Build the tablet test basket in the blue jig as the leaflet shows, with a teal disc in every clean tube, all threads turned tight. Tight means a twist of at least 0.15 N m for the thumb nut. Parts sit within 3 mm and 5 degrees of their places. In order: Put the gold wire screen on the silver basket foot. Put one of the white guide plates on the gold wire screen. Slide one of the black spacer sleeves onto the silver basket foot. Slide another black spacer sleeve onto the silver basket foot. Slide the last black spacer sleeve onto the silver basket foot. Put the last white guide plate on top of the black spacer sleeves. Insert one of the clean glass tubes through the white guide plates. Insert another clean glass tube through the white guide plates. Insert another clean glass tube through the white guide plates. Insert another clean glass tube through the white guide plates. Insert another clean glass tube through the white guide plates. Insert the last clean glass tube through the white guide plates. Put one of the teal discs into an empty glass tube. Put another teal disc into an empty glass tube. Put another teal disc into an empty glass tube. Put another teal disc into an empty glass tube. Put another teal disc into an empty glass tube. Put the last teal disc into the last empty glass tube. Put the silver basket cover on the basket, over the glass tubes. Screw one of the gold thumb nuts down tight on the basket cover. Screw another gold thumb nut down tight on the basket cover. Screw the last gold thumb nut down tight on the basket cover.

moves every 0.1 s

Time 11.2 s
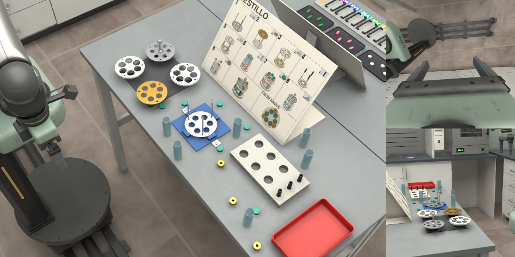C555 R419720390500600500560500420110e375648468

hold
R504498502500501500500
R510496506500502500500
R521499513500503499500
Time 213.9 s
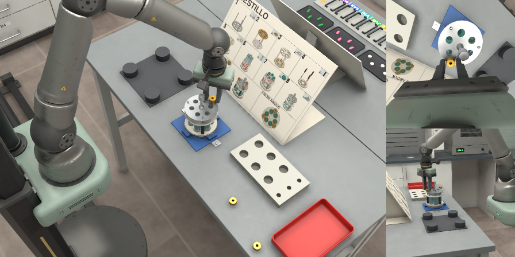C555 R515766468500600500402500519026e441657451

R500499500500446500500
R500500500500447500500
R500500500500447500500
R500500500500446500500
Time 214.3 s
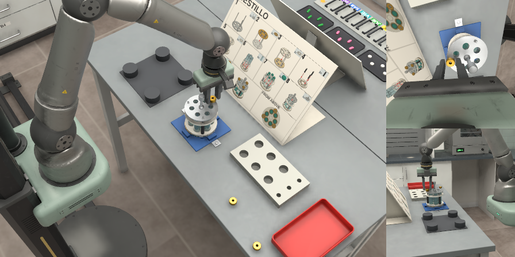C555 R515766468500600500420500441026e443656446

R500500500500446500500
R500500500500446501500
R500500500500446501500
R500501500500446500500
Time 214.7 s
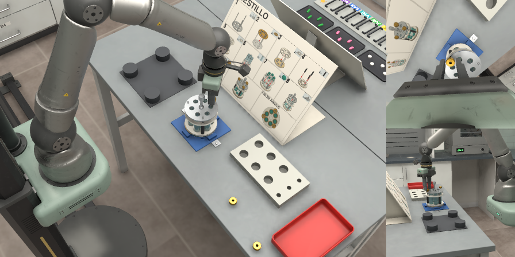C555 R515766468500600500490500400026e445656442

R500500500500446500500
R500500499500446500500
R500500500500447500500
R500500500500446500500
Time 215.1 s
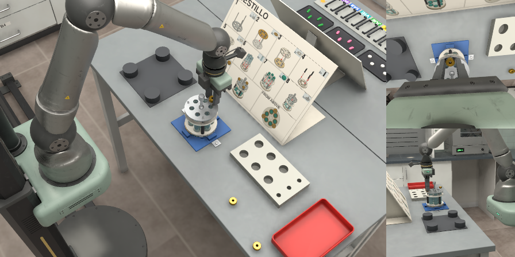C555 R515766468500600500567500426026e447656438

R500500500500446500500
R500500500500446500500
R500500500500446500500
R500500500500446500500
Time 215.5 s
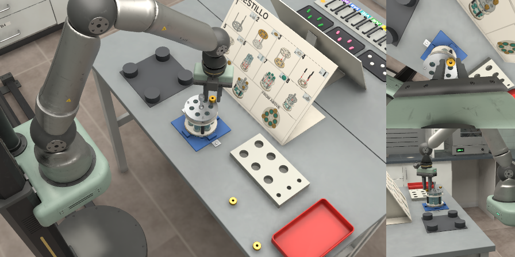C555 R515766468500600500600500500026e448656434

R500500500500447500500
R500500500500453500500
R500500500500465500474
R500500500500494500500
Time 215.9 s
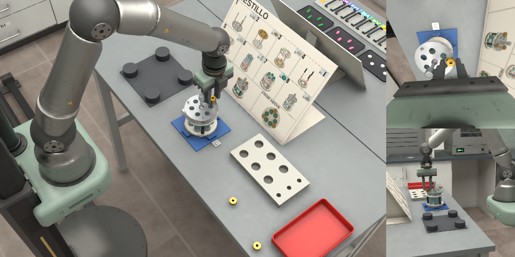C555 R515766468500600500577500564021e450656431

R500500500500525500500
R500500500500543500500
R500500500500551500500
R500500500500554500500
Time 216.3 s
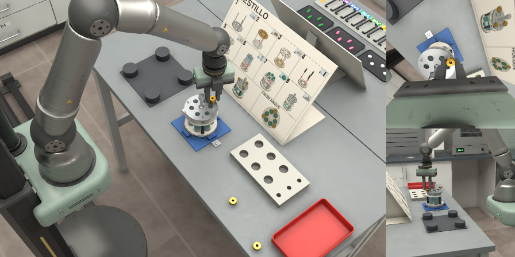C555 R515766468500600500599500514020e449656434

R500500500500554500500
R500500500500555500500
R500500500500555500500
R500500500500555500500
